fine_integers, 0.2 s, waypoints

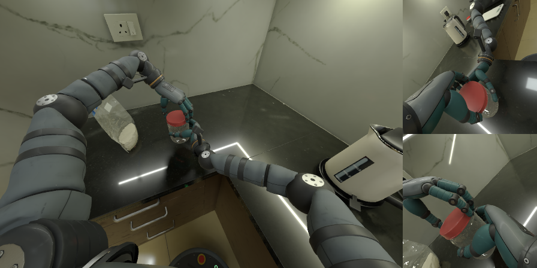R 492 288 915, 10 97 -20, 99 -10 1, 81, tips 15 -1 125, 21 95 125, 4 95 125, -13 95 122, -28 93 108. L 488 287 970, 0 -2 -100, -13 99 -2, 78, tips 15 -1 125, 21 -94 125, 4 -95 125, -13 -89 121, -27 -91 109. Camera 131 34 1304, 65 27 -71, 38 -93 0
49163,28782,91538,-14413,-13077,-11818,8140,1451,-111,12454,2067,9508,12546,374,9550,12538,-1273,9532,12159,-2824,9326,10781,48847,28673,97034,-2094,31340,-276,7846,1537,-69,12464,2103,-9375,12546,373,-9455,12526,-1284,-8915,12134,-2727,-9097,10859

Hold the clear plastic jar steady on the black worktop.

49104,28823,91625,-14367,-13101,-11813,6661,1588,3188,12354,2006,7779,12660,377,8690,12526,-1246,8929,12243,-2832,9358,10807,48744,28664,96860,-1782,31395,-245,7882,1538,41,12464,2086,-9457,12541,373,-9557,12524,-1283,-9013,12134,-2717,-9186,10846
